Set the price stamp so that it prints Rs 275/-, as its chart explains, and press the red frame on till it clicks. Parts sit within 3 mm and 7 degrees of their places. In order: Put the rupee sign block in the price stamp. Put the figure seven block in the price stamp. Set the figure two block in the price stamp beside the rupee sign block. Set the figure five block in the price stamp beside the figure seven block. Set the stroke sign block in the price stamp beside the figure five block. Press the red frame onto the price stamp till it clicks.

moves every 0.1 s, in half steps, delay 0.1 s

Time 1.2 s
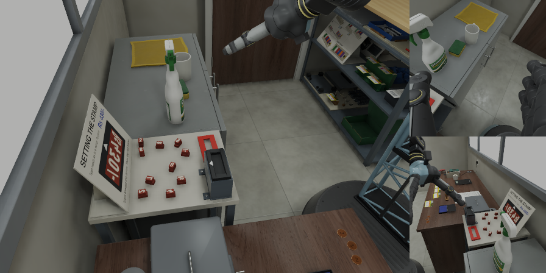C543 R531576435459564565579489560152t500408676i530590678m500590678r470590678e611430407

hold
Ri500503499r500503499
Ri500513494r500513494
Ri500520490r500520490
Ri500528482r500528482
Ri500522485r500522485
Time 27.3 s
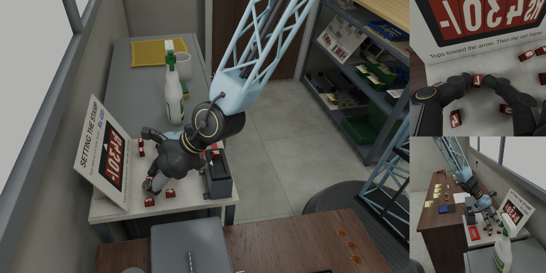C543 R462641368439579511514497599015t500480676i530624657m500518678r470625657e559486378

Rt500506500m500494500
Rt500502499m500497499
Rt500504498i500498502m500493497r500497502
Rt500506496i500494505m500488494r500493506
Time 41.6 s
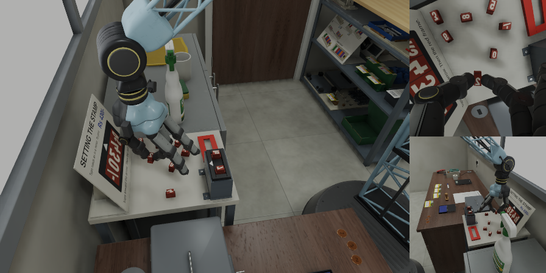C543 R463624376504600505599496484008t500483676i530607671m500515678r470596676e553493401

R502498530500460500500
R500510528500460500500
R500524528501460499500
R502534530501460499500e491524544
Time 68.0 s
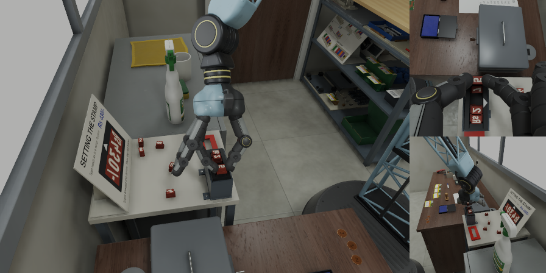C543 R506618360505580440401497487013t500480676i530602674m500517678r470600675e568471426

R500506506
R499504510
R497500511
R499500513
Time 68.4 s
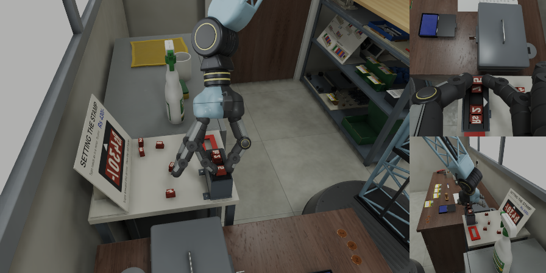C543 R506619361505580440401497487013t500480676i530602674m500517678r470600675e568471427

R499500513
R499502513
R497502511
R497502511
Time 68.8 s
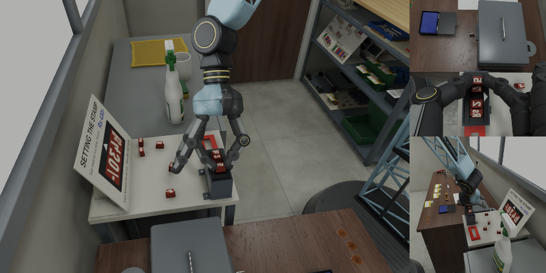C543 R505619364505580440401497487013t500480676i530602674m500517678r470600675e568472428

R499500513
R500500511
R499502507
R500504500
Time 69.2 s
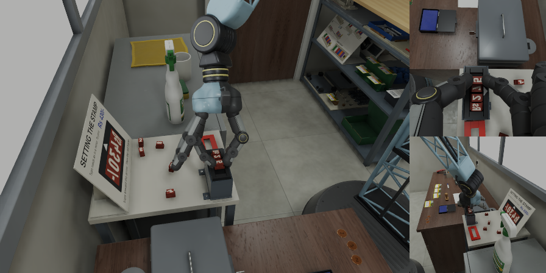C543 R505620366505580440401497487013t500480676i530602674m500517678r470600675e568472429

R501508499
R501510499
R500510500
R500510500
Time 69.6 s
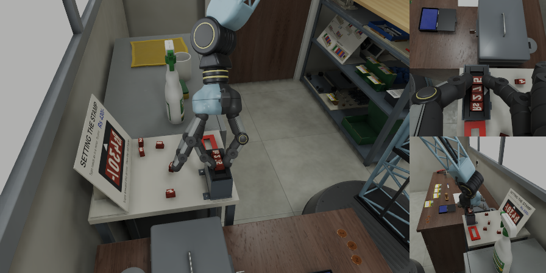C543 R505621366505580440401497487013t500480676i530602674m500517678r470600675e567473429

R500500500
hold
hold
hold
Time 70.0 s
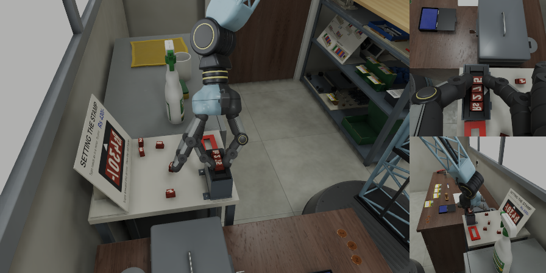C543 R505621366505580440401497487013t500481675i530602674m500517678r470600675e567473430

hold
hold
hold
Rt500505498i500506497m500490496
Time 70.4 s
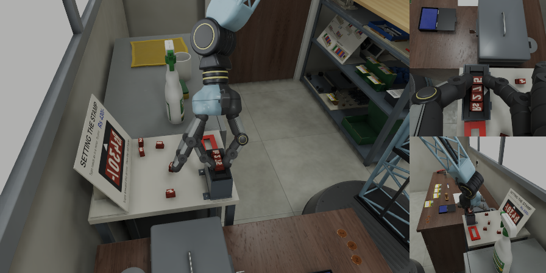C543 R505621366505580440401497487013t500481675i530602674m500517678r470600675e567473430

Rt500502500i500502499m500496499
Rt500499500i500499500m500501500
hold
Rt500499500i500498501m500501500
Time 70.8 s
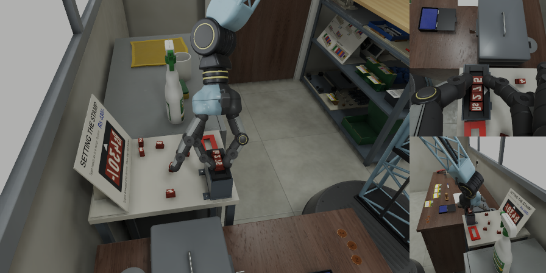C543 R505621366505580440401497487015t500480676i530603673m500518679r470600675e567473430

Rt500499500
Rt500497500i500505498m500503500r500505497
Rt500495500m500505499
Rt500494500i500502499r500504498
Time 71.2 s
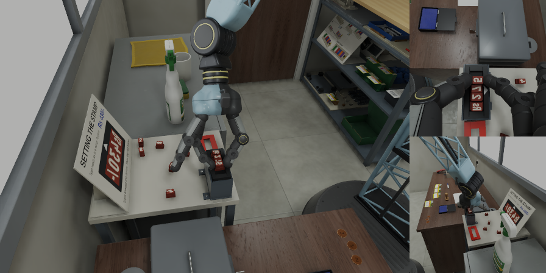C543 R505621366505580440401497487020t500477675i530606672m500521678r470603673e567473430

Rt500496500i500505497m500503500r500506496
R500498500t500499500i500512492m500501500r500512492
R500490500t500501500i500510493r500513491
R497482503500502500500r500514490
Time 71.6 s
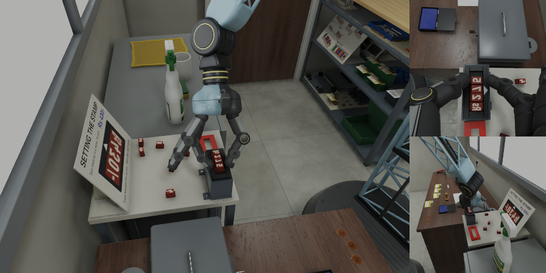C543 R505621366505580440401497487026t500474675i530614666m500523678r470614666e568473429

R493472510500506500500i500509493r500510492
R486470520500510500500
R472472537500518500500r500503497
R458480557500526500500i500505496r500502498
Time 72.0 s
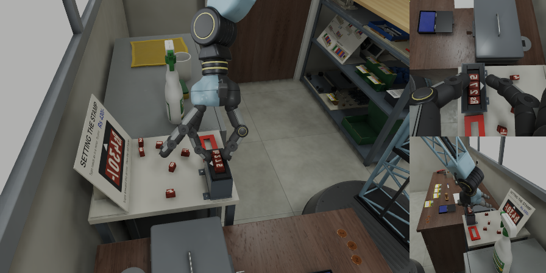C543 R502615370501580440400497495025t500475675i530620661m500523678r470623659e571469431

R448494570503530500500i500504496
R446514573503534500500r500504497
R448542567501532501500i500502498
R454564561500528500500r500502498
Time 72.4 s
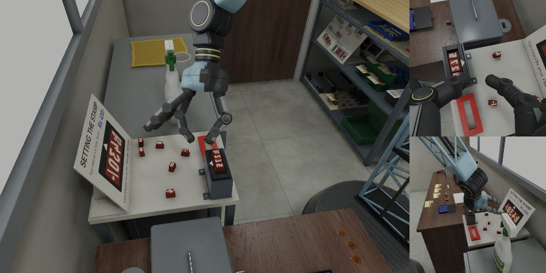C543 R491617384488581442401497517025t500475675i530624657m500523678r470624658e571471436

R461570551500524500500
R465562541501522501500
R475548531501518501500
R483534526501512501500
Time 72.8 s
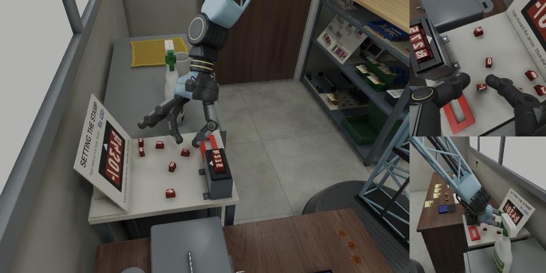C543 R484630393480581445405498531025t500475675i530625657m500523678r470625657e566481442

R490520516
hold
hold
R500500497
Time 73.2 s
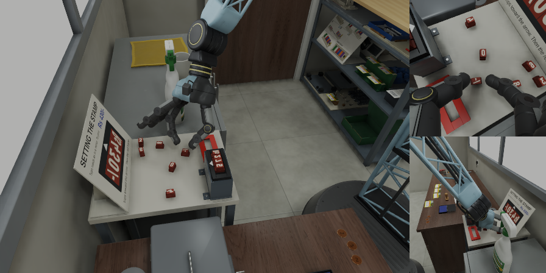C543 R482633395478581445406497534025t500475675i530625657m500523678r470625657e566483444

R500500497500502500500
hold
R500504500
R500518500
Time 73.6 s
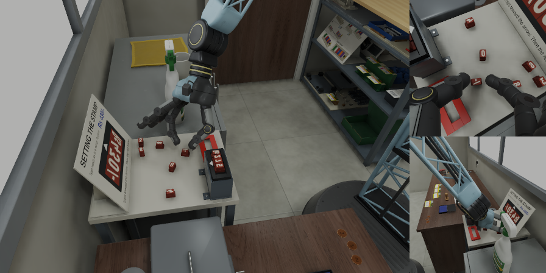C543 R482633395478581446406497534025t500475675i530625657m500523678r470625657e566484444

R500528500
R500530497
R500524497
R500518500
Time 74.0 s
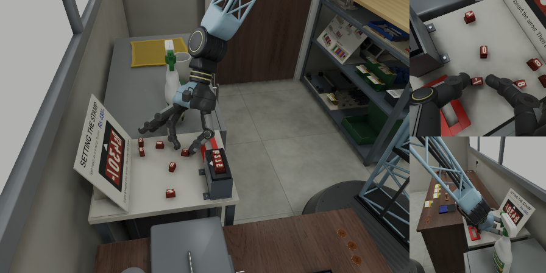C543 R482638395478581446406497534025t500475675i530625657m500523678r470625657e564488445

R501512501
R500506500
hold
hold
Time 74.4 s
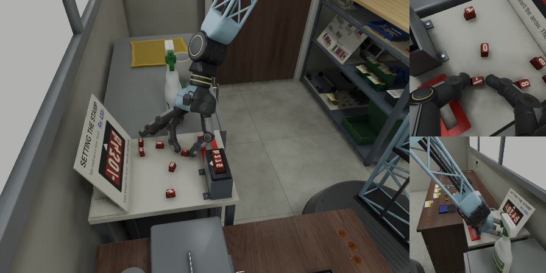C543 R482640395478581446406497534025t500475675i530625657m500523678r470625657e563489445

hold
Rt500502500m500497500
Rt500504500m500495500
hold
Rt500504500m500495500
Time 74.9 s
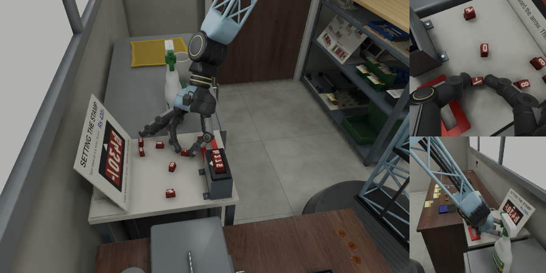C543 R482640395478581446406497534018t500478675i530625657m500520678r470625657e563489445

Rt500504500m500495500
Rt500504500m500499500
Rt500501499i500499501m500496498r500499501
Rt500504498i500494505m500492496r500495505
Rt500506497i500493506m500487495r500493506
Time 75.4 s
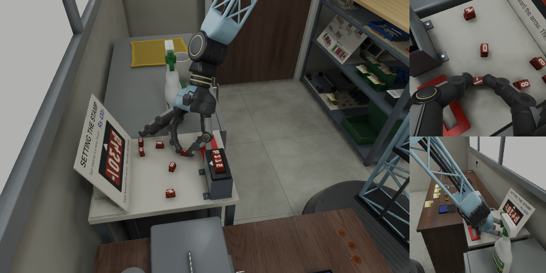C543 R482640395478581446406497534015t500479676i530624657m500518678r470624657e563489445

Ri500492506m500489496r500493506
R500496500i500492506r500492506
R500488500i500492506r500492506
R500478500i500492505r500492506
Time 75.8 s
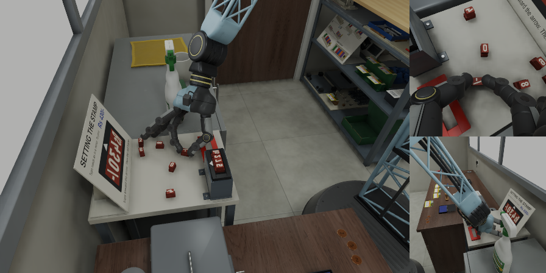C543 R482640395478581446406497534013t500480675i530615665m500516677r470615665e564489445

R500468500i500492505r500492505
R503456497500498500500i500492505r500492505
R507440490500496500500i500492505r500495503
R518434476500490500500i500492505r500494503e521444470
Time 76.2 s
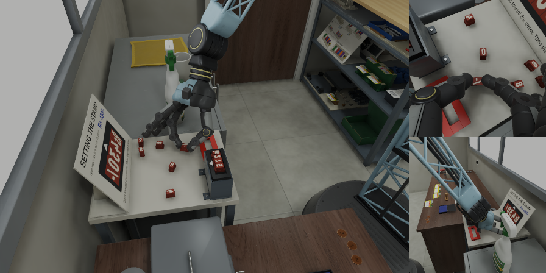C543 R482632395478581445406497534013t500480675i530605671m500516677r470606671e567482443

R532436456500484500500i500492504
R543444439500478500500
R549450430500474500500r500495502
R552458427499472499500i500497501
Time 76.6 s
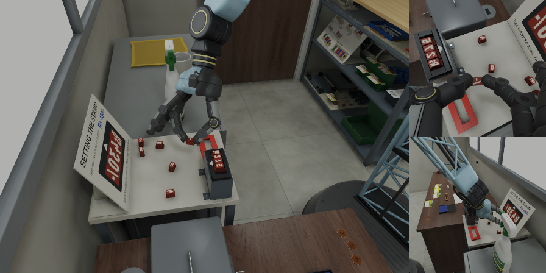C543 R489620385484581443403496523013t500480675i530597676m500516677r470600674e571471436

R553476423499470499500r500495502
R554494424500472497500
R547502432501474499500
R538504444500478500500
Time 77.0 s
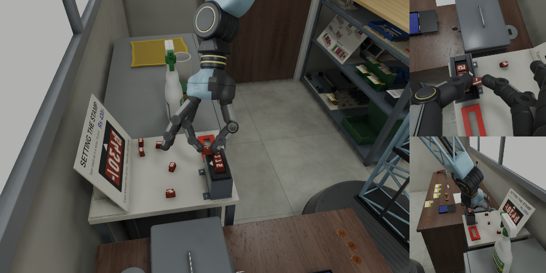C543 R500616370496581441400497503013t500480675i530594676m500516677r470595676e571468429

R531504457500484500500
R521502473499490499500
R510500484
hold
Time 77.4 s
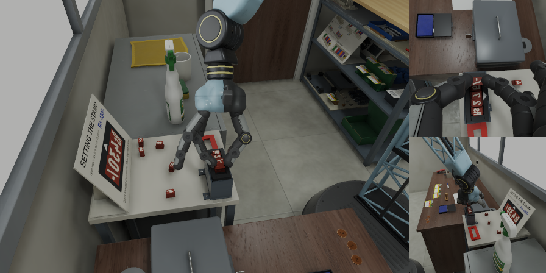C543 R506616362502581441400497493013t500480675i530594676m500516677r470595676e570468427

R499500501
hold
hold
hold
R500504500
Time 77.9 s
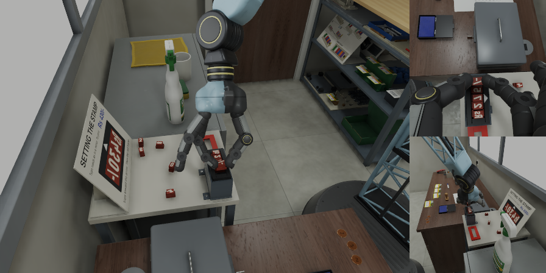C543 R506616362502581441400497493013t500480675i530594676m500516677r470595676e570468427

R500508497500502500500
R500512497
R500512497500502500500
R500510500
